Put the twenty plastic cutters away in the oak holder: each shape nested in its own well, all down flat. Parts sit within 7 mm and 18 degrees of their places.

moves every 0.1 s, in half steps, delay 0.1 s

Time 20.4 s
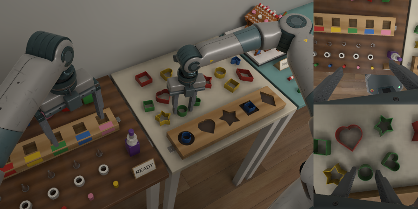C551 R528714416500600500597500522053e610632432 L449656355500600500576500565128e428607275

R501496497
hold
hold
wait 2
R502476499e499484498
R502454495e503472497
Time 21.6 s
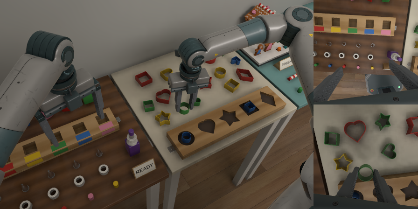C551 R528700408500600501597500522041e609624431 L449656355500600500576500565128e428607275

R503496376e446486492
R503502400e453492493
R504504430e464496494
R503504463
R502502484
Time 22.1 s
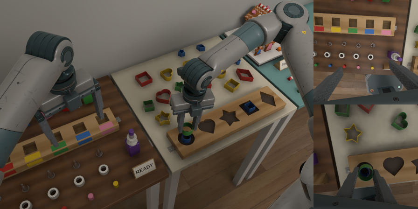C551 R529699384500600501597499522041e599619429 L448656355500600500576500565128e428607275

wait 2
R502498499
hold
R502506499
R502516499
R502526499
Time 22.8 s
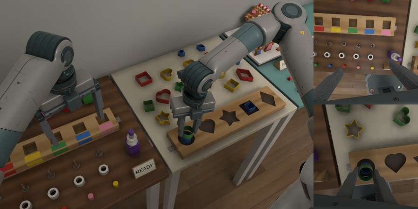C551 R529700382500600500597500522041e598620429 L448656355500600500576500565128e428607275

R502532499
R502532499
R502528499
R501520497
R501514497
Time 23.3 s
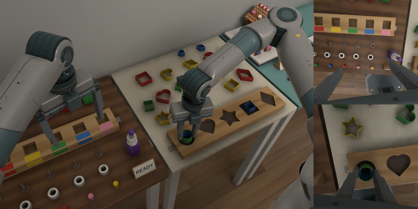C551 R529706382501600500597499522041e597624429 L448656355500600500576500565128e428607275

hold
hold
hold
R502498499500500500520
hold
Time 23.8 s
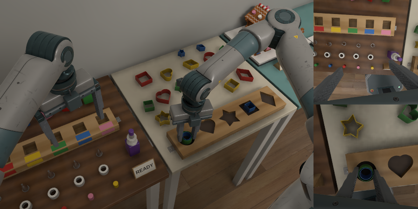C551 R529708382500600500597500522041e597625430 L448656355500600500576500565128e428607275

hold
hold
R502496499
R503480501
R506464508
R522460538500502500500e547478503
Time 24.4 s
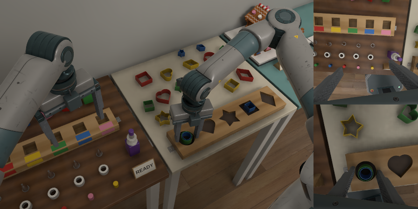C551 R529708382501600500597499522061e597625430 L448656355500600500576500565128e428607275

R539470572500504500500
R552484597500506500500
R557492606500506500500
R559496607500508500500
R557498608500508500500e590516499
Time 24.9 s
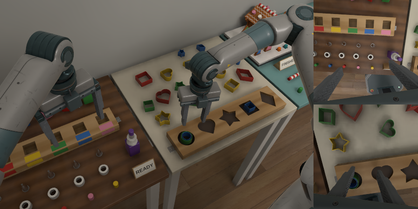C551 R537702398500600499598500520061e614624431 L449656355500600500576500565128e428607275

R557498608502508499500e582512496
R557498606502508499500e576512494
R557498606503510501500e571516492
R557498606503510501500e564514491
R557498608502510499500
